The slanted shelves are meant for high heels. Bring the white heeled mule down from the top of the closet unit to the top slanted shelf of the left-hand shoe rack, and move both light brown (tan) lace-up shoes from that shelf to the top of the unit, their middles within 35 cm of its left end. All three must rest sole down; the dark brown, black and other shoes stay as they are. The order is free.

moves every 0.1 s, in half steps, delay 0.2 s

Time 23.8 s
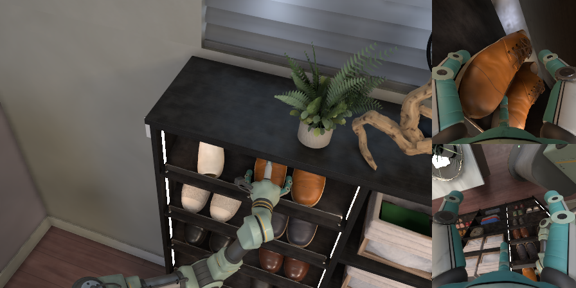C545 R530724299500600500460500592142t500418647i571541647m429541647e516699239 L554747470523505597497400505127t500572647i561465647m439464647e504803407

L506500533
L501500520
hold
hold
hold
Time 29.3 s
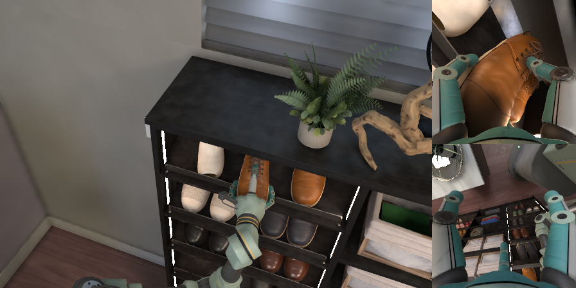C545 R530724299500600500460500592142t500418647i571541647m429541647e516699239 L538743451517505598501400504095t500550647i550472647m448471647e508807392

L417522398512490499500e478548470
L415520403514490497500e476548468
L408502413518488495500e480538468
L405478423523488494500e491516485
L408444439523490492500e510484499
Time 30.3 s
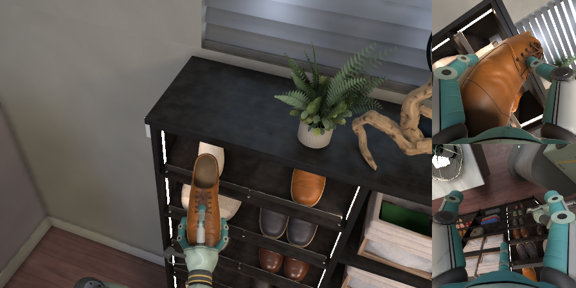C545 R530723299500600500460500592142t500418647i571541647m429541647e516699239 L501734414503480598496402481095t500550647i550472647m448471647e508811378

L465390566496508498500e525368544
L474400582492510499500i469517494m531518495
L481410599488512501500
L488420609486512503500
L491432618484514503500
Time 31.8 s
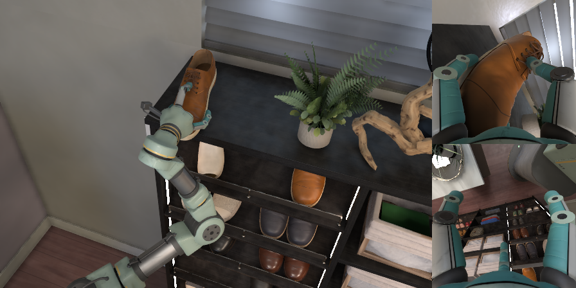C545 R530723299500600500460500592142t500418647i571541647m429541647e516699239 L492690482529514595500401515095t500550647i550472647m449471647e501745418

L500514576490510503500
L500518548494506502500
L504524526
L505526512
L504524506
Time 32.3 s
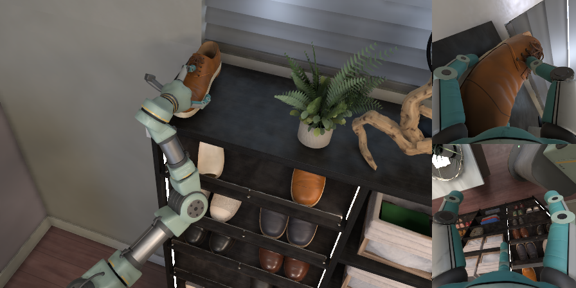C545 R530723300500600500460500592142t500418647i571541647m429541647e516699239 L493693504537526589506404526095t500550647i550472647m449471647e490741430

L500514502
hold
Li468514495
hold
L496498498502500498500
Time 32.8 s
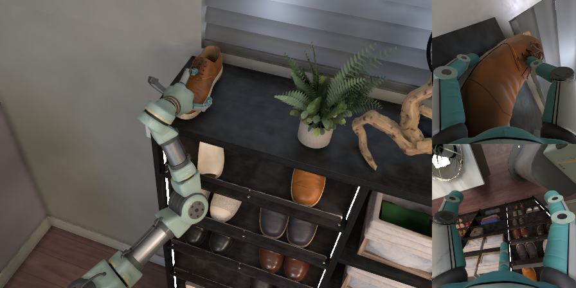C545 R530723299500600500460500592142t500418647i571541647m429541647e516699239 L494698506537527589507404526094t500550647i550473647m448472648e490745432

L496500500t500489499i474511497m525514497
L498498498t500496500i490504500m510505500
L498496498502500498500t500501500i501500500m499500500
L496494498t500502500i502499500m498499500
L496492498t500504500i502498500m498500500
L496492498t500505500i502498500m498499500
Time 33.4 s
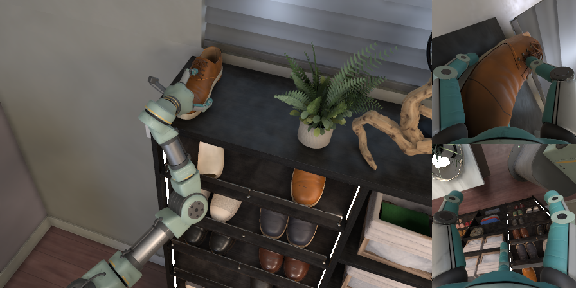C545 R530723299500600500460500592142t500418647i571541647m429541647e516699239 L494698507537528589508404527098t500550647i552473647m446470647e490745432

L496492496t500516500i509493500m491494500
L496492496500500500500t500518500i513490499m485490499
Li509493499m488492499
L498492498i502498499m497498499
L496492496m505502500
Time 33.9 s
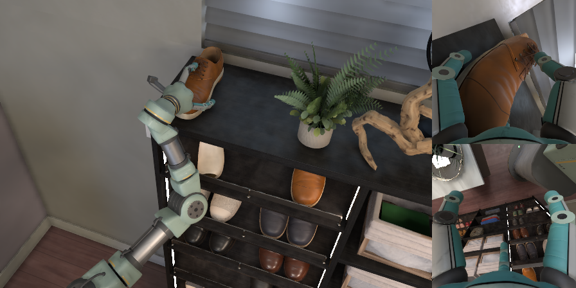C545 R530723299500600500460500592142t500418647i571541647m429541647e516699239 L494697506537527589507404526129t500568647i562464647m433462647e490745432

L491488483m507504500
L483482465
L474474440
L470470418
L477474398502496500500
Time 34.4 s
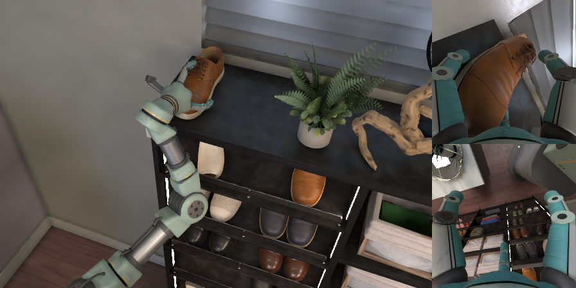C545 R530723299500600500460500592142t500418647i571541647m429541647e516699239 L492695503537527589507404526128t500572647i562464647m438464647e490743431

L491480383502494502500
L509490376502492502500
L525498376504494502500
L543512383504494500500
L554524394506494498500
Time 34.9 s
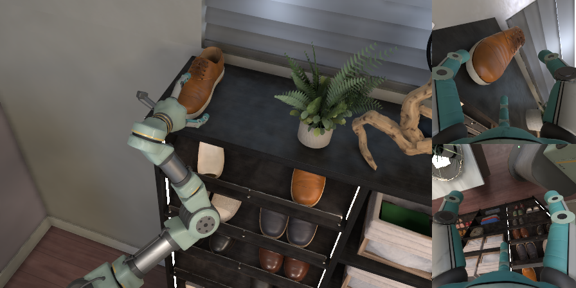C545 R530723299500600500460500592142t500418647i571541647m429541647e516699239 L490691479534525591507403524128t500572647i562464647m438464647e499737416

L565542409506494498500e548580441
L574556421506494498500
L581566436506494498500
L582570444506496496500
L582574452506496496500
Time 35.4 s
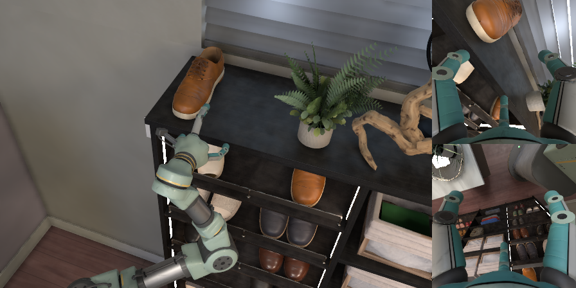C545 R530724299500600500460500592142t500418647i571541647m429541647e516699239 L505699456530520593505402519128t500572647i562464647m438464647e511749398

L584578454506498496500
L585578458506498496500
L585578462506498496500
L587576466506498496500
L590576471506498496500e478582530
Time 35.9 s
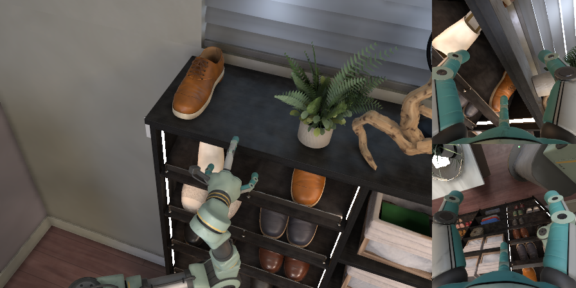C545 R530724299500600500460500592142t500418647i571541647m429541647e516699239 L525717445527514595502401514128t500572647i562464647m438464647e515775394

L594574475506500496500e477562534
L596572479504500496500e477546538
L600564483504500496500
L603556490504500496500
L608548498504500498500
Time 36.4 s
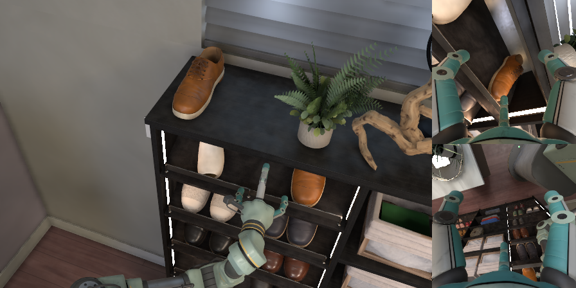C545 R530724299500600500460500592142t500418647i571541647m429541647e516699239 L547734438526508596499400508128t500572647i562464647m438464647e511793399

L610538508502500498500
L597520519
L580508524500500498500
L557498522
L539494517500500500500
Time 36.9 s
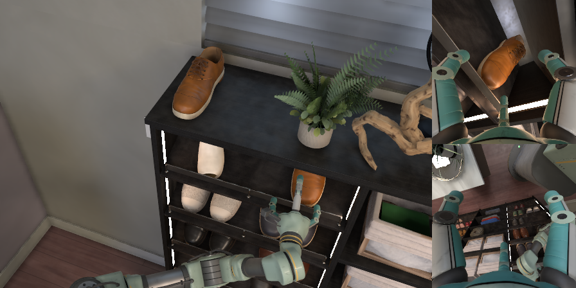C545 R530724299500600500460500592142t500418647i571541647m429541647e516699239 L572744439524505597498400506128t500572647i562464647m438464647e510788405

L517492509
hold
hold
L496496500
hold
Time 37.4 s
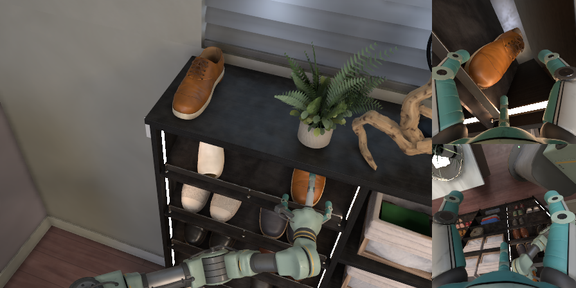C545 R530724299500600500460500592142t500418647i571541647m429541647e516699239 L580744442524505597498400506128t500572647i562464647m438464647e511782404

hold
hold
hold
L494496500
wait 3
L497498516i497502501m502501501
L502502532t500496501i492505502m507504502
L508506559t500499500i497502501m503501501e492486525
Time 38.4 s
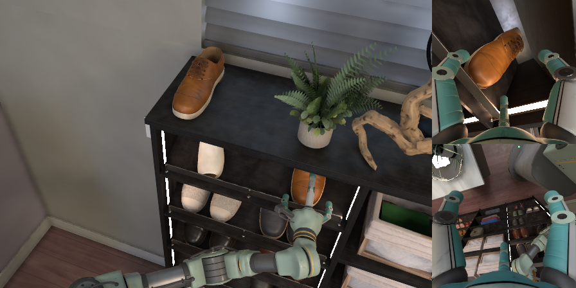C545 R530724299500600500460500592142t500418647i571541647m429541647e516699239 L580744442524505597498400506128t500572647i562464647m438464647e511782404

L512510575t500501499i502499499m498499499e490484529
L514510585t500502499
L516510581
L513508571
L510506559
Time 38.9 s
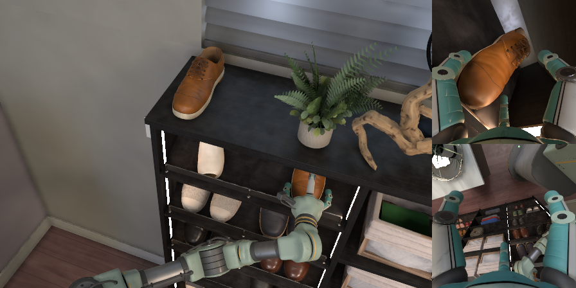C545 R530723299500600500460500592142t500418647i571541647m429541647e516699239 L583746457524505597498400506125t500571647i561465647m439465647e509779409

L505502542
L502500530
L499500516
hold
hold
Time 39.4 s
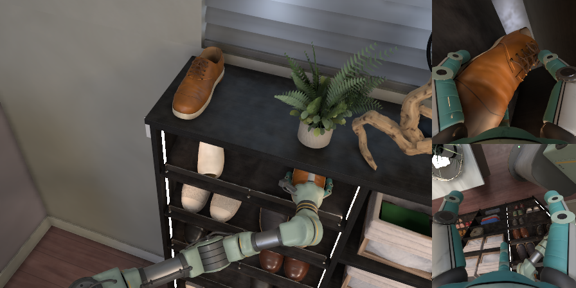C545 R530724299500600500460500592142t500418647i571541647m429541647e516699239 L586748468524505597498400506127t500571647i562465646m438464647e509776411

hold
Lt500493500i495503500m504502500
L496500502
Li495503500m504502500
L496502504i495503500m504502500
Li499500500m504503500
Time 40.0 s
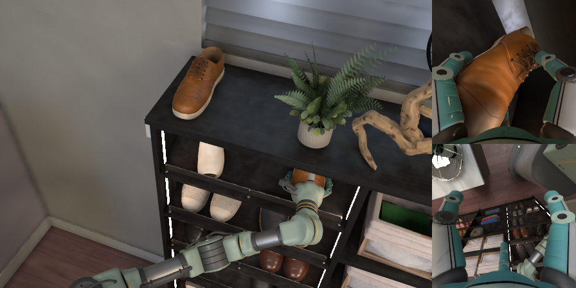C545 R530724299500600500460500592142t500418647i571541647m429541647e516699239 L586748468524505597498400506117t500565647i558467646m441466647e508776411

L496502504t500499500m504503500
Lt500498500m500500501
L496504504t500497500m500499500
Lt500497500
L494506504t500497500
L494506504
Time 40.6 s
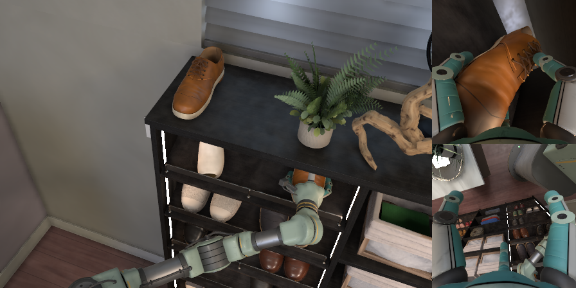C545 R530724299500600500460500592142t500418647i571541647m429541647e516699239 L586748468524506597498400506113t500563647i557468646m443468647e509776411

L496506504t500498500
hold
Lt500503500i498500500m501500500
Lt500497500i490505501m510505501
Lt500487500i478512500m522512500
Lt500476498i466519497m533519497
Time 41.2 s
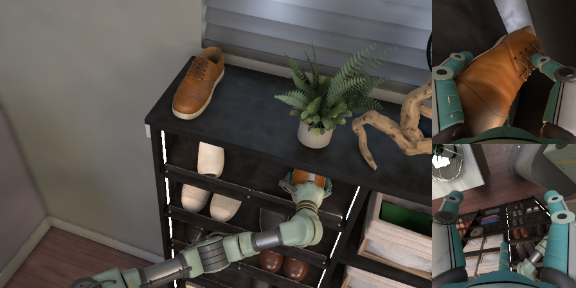C545 R530724299500600500460500592142t500418647i571541647m429541647e516699239 L586749468524506597498400506111t500560647i557468646m443467646e509776411

L494500504t500477498i464519496m535519496
hold
hold
Li467516495
Lm531516495
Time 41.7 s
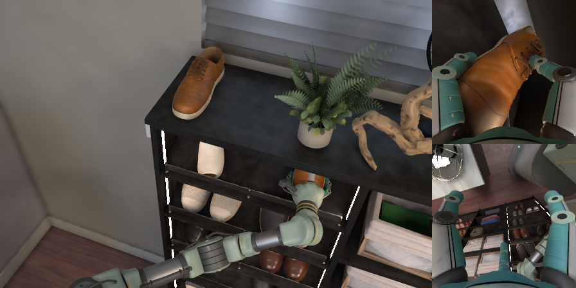C545 R530724299500600500460500592142t500418647i571541647m429541647e516699239 L586749468524505597498400506100t500555647i552472647m448472647e508777411

hold
hold
hold
hold
Li469517496m530516496
hold
hold
hold
hold
hold
hold
Li470517496
hold
hold
hold
hold
Li470518495m529517495
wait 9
L496488500t500478498i471518496m528517496
L494476498500500500500
L494464496498500502500
L492456493498500502500
L491460491498500502500i471520495m529519495
